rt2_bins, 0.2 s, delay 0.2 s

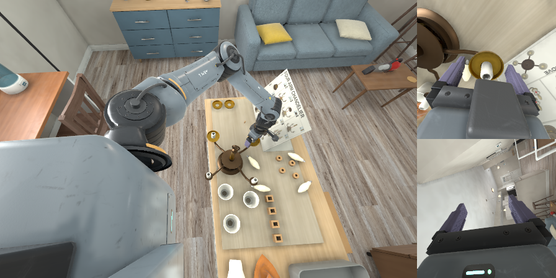R 579 -395 1482, 98 -5 18, 18 24 -95, 94. L 459 436 913, -1 -1 -100, 83 55 -1, 94. Base. Head 85 63. Camera 165 62 1723, 4 44 -89, 100 -9 0

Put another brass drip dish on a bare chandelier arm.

0 128 128 128 128 128 128 0 126 133 153 128 128 133 0 128 128 128 128 128
